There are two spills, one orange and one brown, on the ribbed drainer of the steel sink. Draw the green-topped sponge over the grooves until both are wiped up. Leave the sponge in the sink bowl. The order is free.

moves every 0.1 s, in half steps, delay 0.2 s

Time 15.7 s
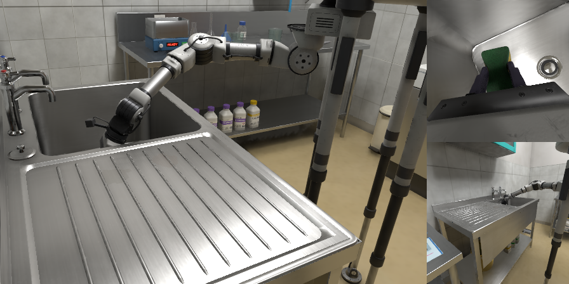C526 R413658495452586485471500596043e493571569

R503584503
R501566502500502500500
R501552502
R502540499500500500500
R500532500
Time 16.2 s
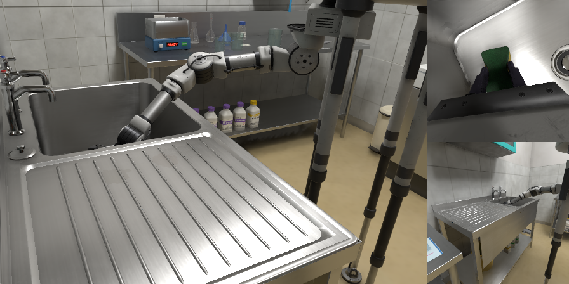C526 R414678495453587487474500597043e494584564

R500520500
hold
hold
hold
hold
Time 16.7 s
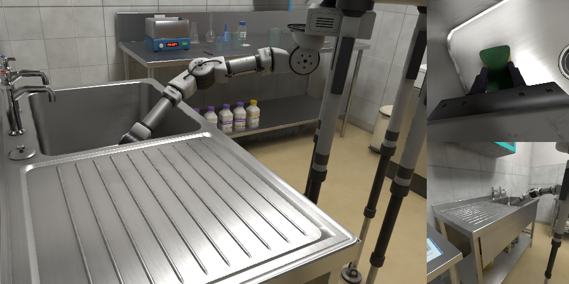C526 R414682495453587487474500596043e495587562

R500504500500500500540
R500504500500500500540
R500504500502500499540
R500504500502500499540
R500502500499500498533
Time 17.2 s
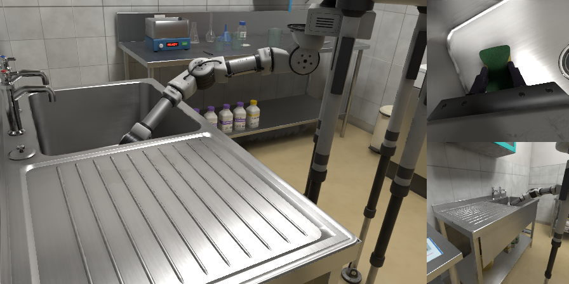C526 R414683496453587487473500596057e495587562

hold
hold
hold
R499488498
R500468500
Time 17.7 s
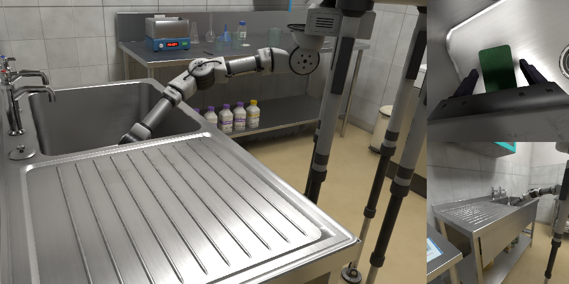C526 R414683496453587487474501596090e495588563

R500442500
R500420500501500502500
R499402498500500503500
R500392500500500503500e493422526
R500388503498502504500
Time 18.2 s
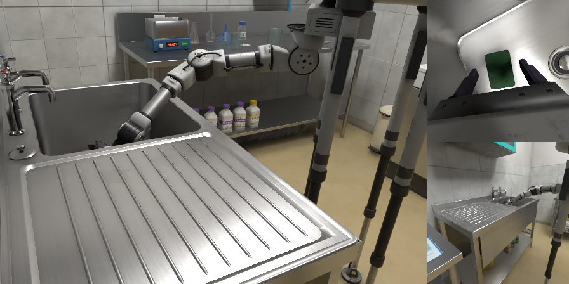C526 R414668495452587487473500596090e493577567

R500388500500500506500
R500388500500500506500
R500388497
R499388498498500504500
R499388498498500504500
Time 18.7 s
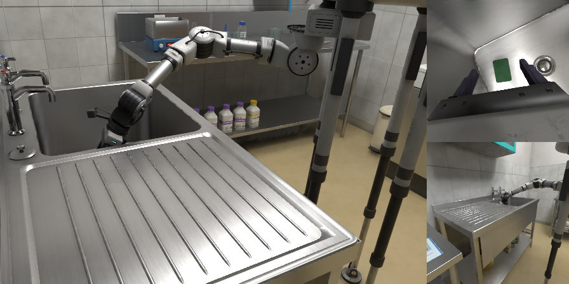C526 R414639495449585486474500597090e494559574

R500388500500500506500
R500390497500500506500
R500404500e514448507
R498426501500500503500e511458504
R499454498
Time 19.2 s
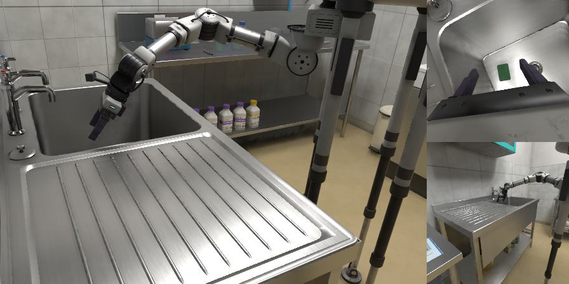C526 R415612495445582485474500596090e497544577

hold
R500496500
hold
hold
hold
